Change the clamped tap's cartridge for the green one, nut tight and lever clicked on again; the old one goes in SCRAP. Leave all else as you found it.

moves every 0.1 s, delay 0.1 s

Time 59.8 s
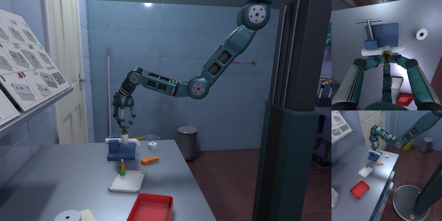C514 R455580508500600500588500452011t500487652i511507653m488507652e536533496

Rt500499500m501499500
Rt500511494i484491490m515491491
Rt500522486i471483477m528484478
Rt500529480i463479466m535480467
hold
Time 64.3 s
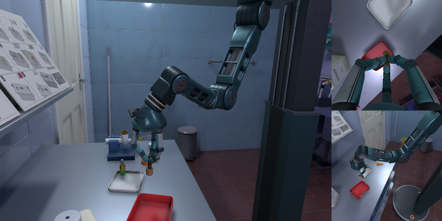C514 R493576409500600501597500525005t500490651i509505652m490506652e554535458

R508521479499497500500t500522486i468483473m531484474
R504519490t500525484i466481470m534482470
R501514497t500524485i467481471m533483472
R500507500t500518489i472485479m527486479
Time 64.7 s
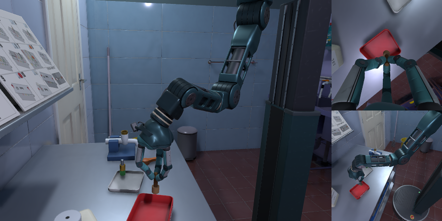C514 R496583401500600501596500529005t500490651i509505652m490506651e555534456

R500503501i473485480m527486480
Rt500518490i473485480m527486480
Rm527486480
Rm527487480
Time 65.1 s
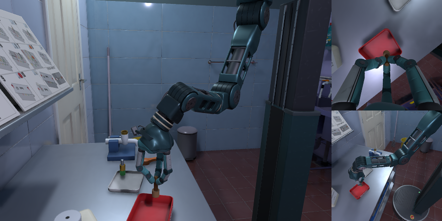C514 R496585401500600500596500529005t500490651i509505652m490506652e555534457

R500504500t500518489i473485479m527487480
R500510500i473485479m527487480
R500518500m527487480
R500523500i473485480m527487480
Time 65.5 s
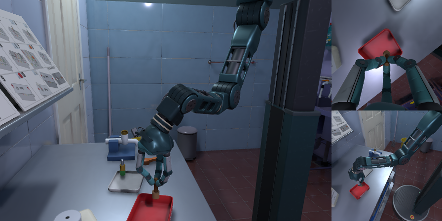C514 R496587401500600500596500529005t500489651i509505652m490506652e555534457

R500523501i473485479m527487479
R500519501i473485479m527487479
R500514500i473485479m527487479
R500510500t500514492i479489486m521490486
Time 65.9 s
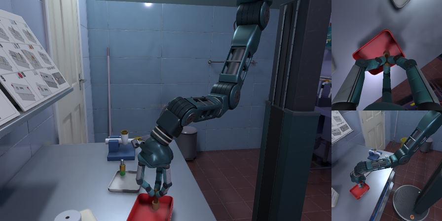C514 R496596401500600500596500529005t500490651i509505652m490506652e555534457

R500505500t500505498i492496496m508496496
Rt500499500i501500500m499500500
Rt500499500
Rt500498499i501501499m499501499
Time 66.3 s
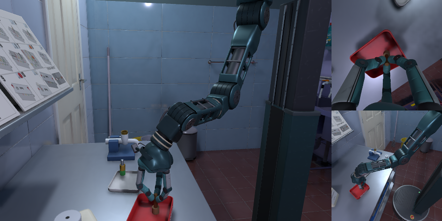C514 R496598401500600500596500529009t500488652i511506653m488507652e555534457

Rt500498499i501501499m499501499
Rt500494500i506503500m495503500
Rt500493501i507504500m494504500
hold
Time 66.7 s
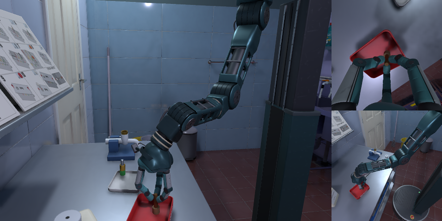C514 R496598401500600500596500529013t500485651i513507652m487508652e555534457

Rt500497501m497502501
hold
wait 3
R500501500
hold
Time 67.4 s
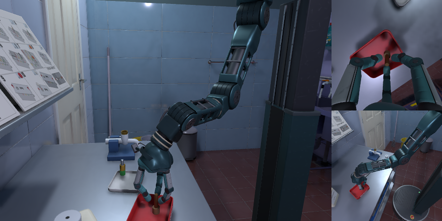C514 R496598401500600500596500529026t500479652i519511652m481511653e555534457

hold
hold
R500495500t500495500i503502500m497502500
R500488500
R500480500
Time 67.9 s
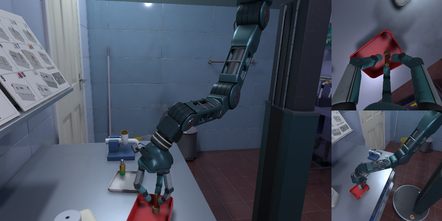C514 R496598401500600500596500529027t500478652i519511652m481511653e555534457

R500473501t500499500
R497466505
R493462511t500502500i499499500m502499500
R486469523500503499500t500505498i495497498m506496497
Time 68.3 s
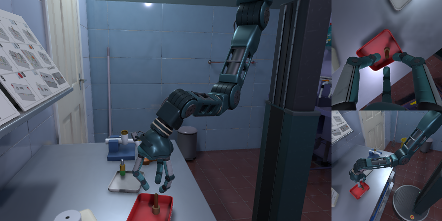C514 R495587402499600500596501529034t500475652i522512652m478513653e555535457

R479480534500506499500t500502500i499499500m502499500
R475491541501507500500t500505498i494497498m506496497
R473497543501508500500t500499501i501501501m498501501
R473500543500508500500
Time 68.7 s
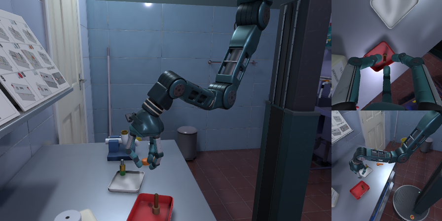C514 R487578414500600500598500522026t500478652i519511651m482510652e552535462

R473500542500508500500
R473500542500508500500
R473500542500508500500
R473500543501508500500
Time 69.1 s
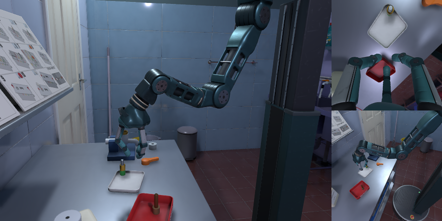C514 R475578434500600500600500509029t500477652i520511652m480511652e546536470

R474502542501508500500
R477510537500507501500
R481519531500506501500
R488524521
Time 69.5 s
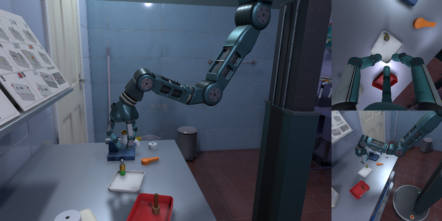C514 R465579449500600500600500499029t500477652i520511652m480511652e542535475

R493524511500502500500
R498519504
R499513501
hold
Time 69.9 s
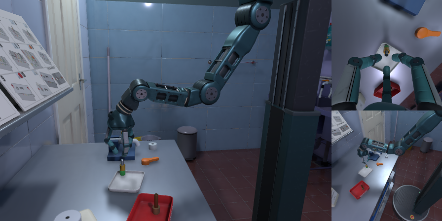C514 R462589455500600500600500496029t500477652i520511652m480511652e541535477

R500502500
hold
hold
R500504500t500504500i497498500m504498500
R500509500t500504498i496497498m505497498
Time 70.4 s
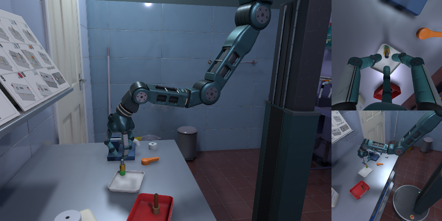C514 R462590455500600500600500496029t500477652i520511652m480511652e541535477

R500514500501501500500t500502500i499499500m501499500
R500516500t500502499i497499499m502499499
R500514500t500507497i491495496m508495496
R500510501t500499500i500500501m500500501
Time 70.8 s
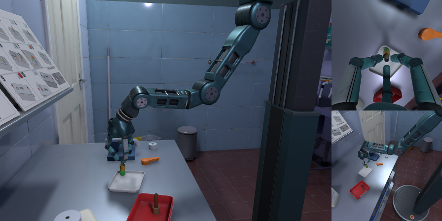C514 R462596455500600501600500495022t500480652i517510652m483510652e541535477

R500505501t500504499i495497498m505497498
Rt500497503i504502503m496502503
R500500500t500502500i497498499m503498499
Rt500498502i502501502m498501502
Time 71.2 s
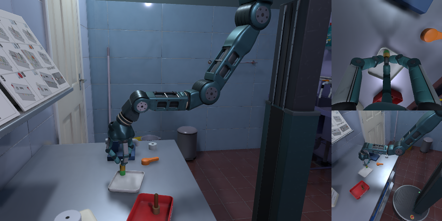C514 R462598456500600501600500495015t500483652i513508651m486508651e541535477

Rt500504501i498499501m502499501
Rt500503501
Rt500505500i497498501m503498501
Rt500506500i496498500m504498500
Ri496498500m505497500
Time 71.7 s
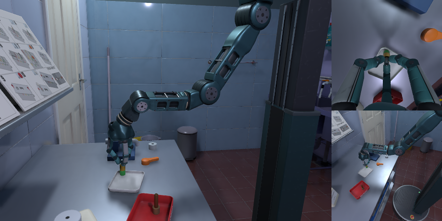C514 R462598455500600501600500495011t500487653i512507653m488507653e541534477

Rt500502499i498499499m502499499
Rt500506496i491495495m509495495
Rt500512493i484491490m516491490
Rt500516491i481489487m520489486
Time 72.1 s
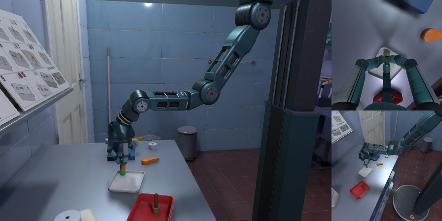C514 R462598455500600501600500495007t500489653i510506652m489506653e541535477

R500499500
R500494500m519489487
R500487500
R500477500500501500500
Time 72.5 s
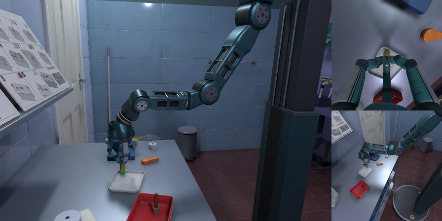C514 R462597455500600500600500495006t500489652i510506652m490506652e541535477

R500469501500502500500
R500460505500503500500
R499455511500504500500
R497456523500506500500
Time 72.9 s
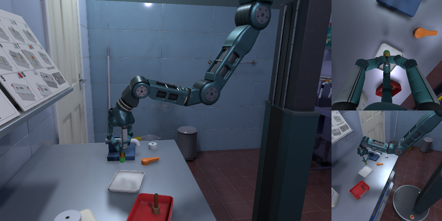C514 R462583457500600500600500492006t500489652i510506652m490506652e541535477

R495462534500508500500
R494474545500510499500
R493486550500511499500
R493496553500512500500
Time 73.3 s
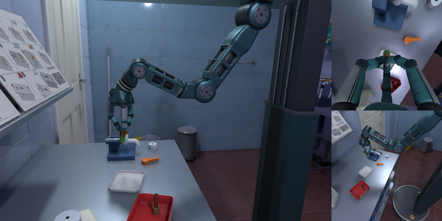C514 R460569472500600500598500479006t500489652i510506652m490506652e538533481

R493499554500512500500
R494501552501512500500
R494501549501511500500
R494501542501510500500
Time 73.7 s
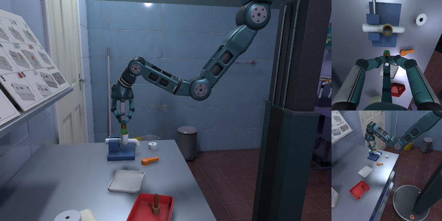C514 R457569496500600500592500461006t500489652i510506652m490506652e535533491

R495500534500508500500
R497500523500506500500
R498500515
R499500507
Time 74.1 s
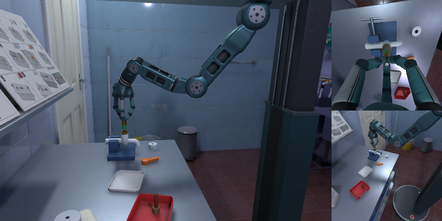C514 R455569507500600500588500453006t500489652i510506652m490506652e534531495

R500500502501501500500
hold
hold
R500503500t500518490i478488485m522487484
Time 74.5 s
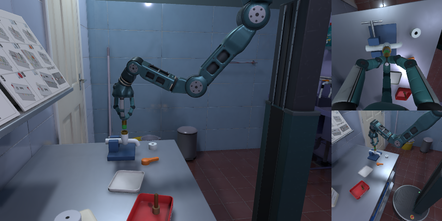C514 R455569508500600501588500452006t500489652i510506652m490506652e533531496

R500506500t500526482i468482473m532481472
R501508500t500529480i466480469m535480468
R501508500i465480468
R500509500t500528480m535480468
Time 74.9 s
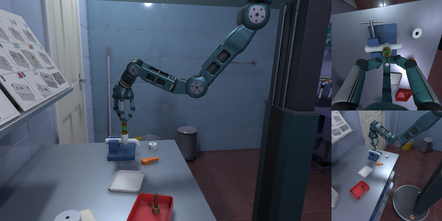C514 R455572508500600501588500452005t500490652i509505652m490506652e534532496

R500509500
R500509500
R501512500
R501513500
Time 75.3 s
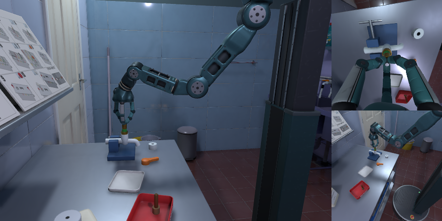C514 R455575508500600501588501452005t500490651i509505652m490506652e534532496

R501515500
R501515500
R501515500
R502515500
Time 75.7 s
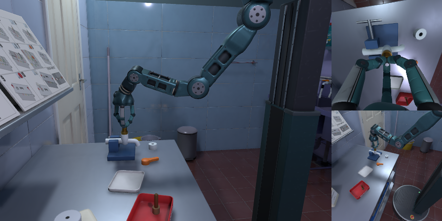C514 R455579508500600501588501452005t500490651i509505652m490506652e535532496

R502515500
R502516500
R503519500
R503520500
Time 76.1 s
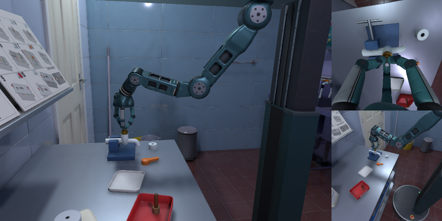C514 R455580508498600501588502452004t500490651i509505651m490506651e536533496

R503520500499500498500
hold
hold
R502516500
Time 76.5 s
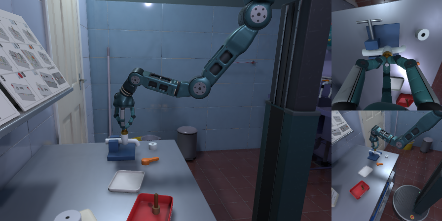C514 R455580508497600500588502452004t500490651i509505651m490506651e536533496

R502512500
R501508500
R501505500
R501504500
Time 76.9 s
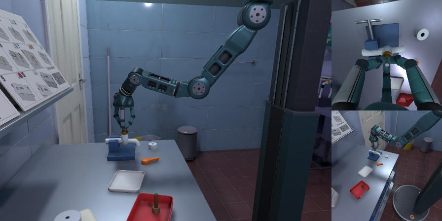C514 R455580508499600500588501452004t500490651i509505651m490506651e536533496

hold
hold
R499500500500500500500
hold
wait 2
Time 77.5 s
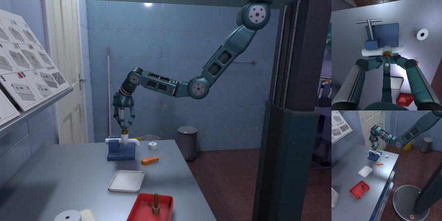C514 R455580508499600500588501452005t500490651i509505651m490506651e536533496

R500500500
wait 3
Rt500520487i474485480m527485480
Rt500506497i491495496m509495496
Rt500499500i501500500m499500500
Rt500499500
Rt500499499i501501499m499501499
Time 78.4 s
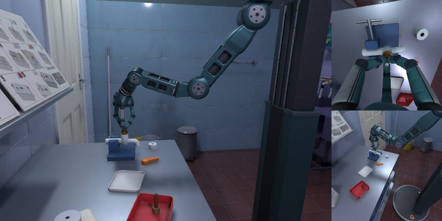C514 R455580508499600500588501452009t500488652i511507652m488507652e536533496

Rt500498499i501501499m499501499
Rt500494500i505503500m495503500
Rt500493500i506504500m494504500
Rt500495501i505503501m495503501
Rt500497501m498501501
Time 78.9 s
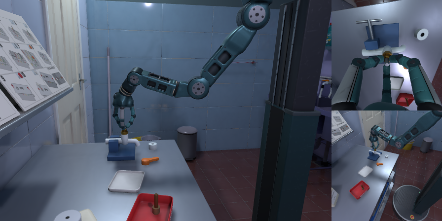C514 R455580508499600500588501452018t500483652i515509652m484509652e536533496

Rt500496501i504502501m497502501
R501497500t500490500i508505500m493504500
R501493500500500499500t500486500i512507500m488507500
R501484500t500488500i511506500
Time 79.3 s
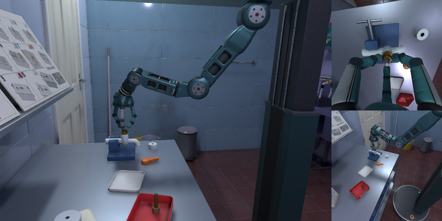C514 R455580508499600500588501452030t500477653i520512653m480512653e536533496

R504477501m493504500
R517479507499501498500
R531487513498503496500
R540496517497504495500
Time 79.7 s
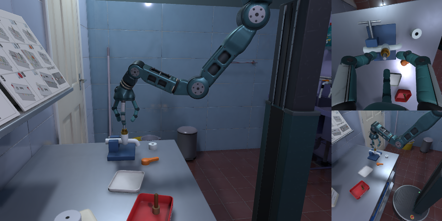C514 R458572509501600500588499452053t500465653i530518653m470517653e536533496

R544503518496505494500
R544510518496505494500
R541517517497504494500
R534528514497503495500
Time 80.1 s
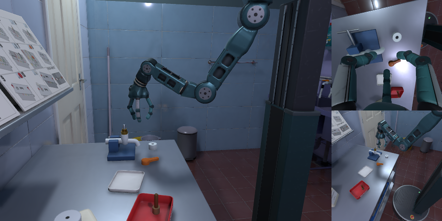C514 R477573517508599494583490446054t500465653i531518653m470518653e549540500

R525537511498503496500
R514542506499502497500
R506541502
R501536501500501499500
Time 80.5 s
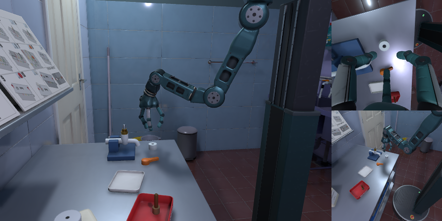C514 R487589521513599491581484444054t500465653i531518653m470518653e556543500

R500529500
R499519500500501500500
R500512500
hold
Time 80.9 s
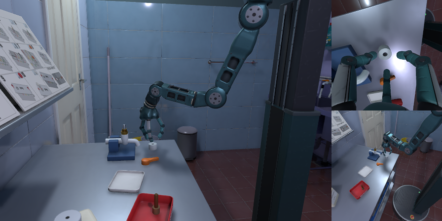C514 R487600521514599490580483443054t500465653i531518653m470518653e557543500

R501502500
R500500500
hold
hold
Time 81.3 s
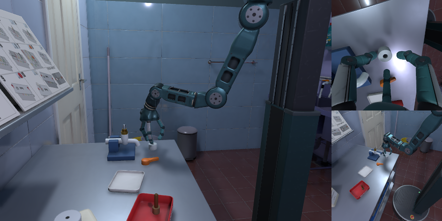C514 R487600521514599490580483442054t500465653i531518653m470518653e557543500

R500501500t500501500i499500500m501499500
R500504500t500502499i497498499m503498499
R500508500t500509497i489494496m511494496
R500513501t500502499i497498499m503498499
R500516501t500508498i490494497m510494497
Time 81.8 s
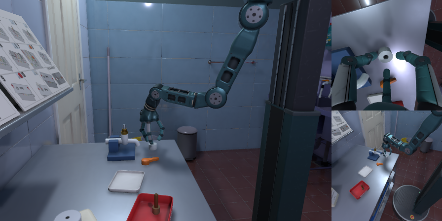C514 R487603521514599490580483443042t500470651i525514651m475514651e557543500

R500515501t500497502i504502502m496503502
R500510500
R500506500i506503502m494504502
Ri503502501m497502501
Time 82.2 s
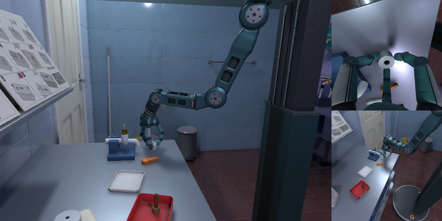C514 R487608521514599490580483442045t500468652i527515652m474515652e557543500

Ri501501500
Rt500503500i498499500m502499500
Rt500505500i496498500m504497500
R500500500499500500500t500505500
